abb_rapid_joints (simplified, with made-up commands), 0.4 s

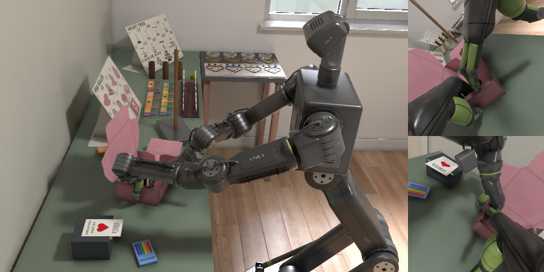R joints 49 2 -64 91 18 -90 66, 476 95 849, -7 11 -99, 100 6 -6, 96, tips 15 -37 106, 22 135 103, 4 130 108, -12 131 105, -31 125 84. L joints 66 12 -56 32 92 -76 -88, 605 102 813, 7 -2 -100, 8 100 -1, 4, tips 14 -40 122, 20 -59 124, 4 -60 123, -12 -60 121, -27 -60 109. Torso joints 409. Base. Camera 263 1307 1755, 9 -87 -49, -99 -12 4
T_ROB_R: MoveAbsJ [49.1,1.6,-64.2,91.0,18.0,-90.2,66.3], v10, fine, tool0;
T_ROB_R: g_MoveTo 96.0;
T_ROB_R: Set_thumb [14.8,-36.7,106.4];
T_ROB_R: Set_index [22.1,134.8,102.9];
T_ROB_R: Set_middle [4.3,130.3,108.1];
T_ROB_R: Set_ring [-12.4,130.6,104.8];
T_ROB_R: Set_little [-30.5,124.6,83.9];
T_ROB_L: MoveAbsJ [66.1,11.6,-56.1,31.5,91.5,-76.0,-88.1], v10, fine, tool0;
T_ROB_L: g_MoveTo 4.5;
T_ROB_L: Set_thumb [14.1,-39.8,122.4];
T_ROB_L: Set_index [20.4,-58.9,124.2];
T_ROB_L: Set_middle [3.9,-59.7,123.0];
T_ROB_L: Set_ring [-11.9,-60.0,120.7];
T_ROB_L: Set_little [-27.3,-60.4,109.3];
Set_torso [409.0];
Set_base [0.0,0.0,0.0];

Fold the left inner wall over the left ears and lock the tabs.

T_ROB_R: MoveAbsJ [48.8,1.3,-63.9,89.0,19.4,-90.0,65.6], v30, fine, tool0;
T_ROB_R: Set_thumb [14.7,-36.8,106.3];
T_ROB_R: Set_index [20.3,125.0,110.3];
T_ROB_R: Set_middle [4.3,130.3,108.5];
T_ROB_R: Set_ring [-12.3,129.9,104.5];
T_ROB_R: Set_little [-30.4,124.6,83.8];
T_ROB_L: MoveAbsJ [66.1,11.1,-56.2,30.7,91.4,-76.0,-88.4], v10, fine, tool0;
T_ROB_L: g_MoveTo 0.6;
T_ROB_L: Set_thumb [14.3,-42.8,121.4];
T_ROB_L: Set_index [20.4,-56.9,123.1];
T_ROB_L: Set_middle [4.6,-58.6,122.1];
T_ROB_L: Set_ring [-12.0,-58.2,120.1];
T_ROB_L: Set_little [-27.2,-60.1,109.3];
Set_base [0.1,0.0,0.0];
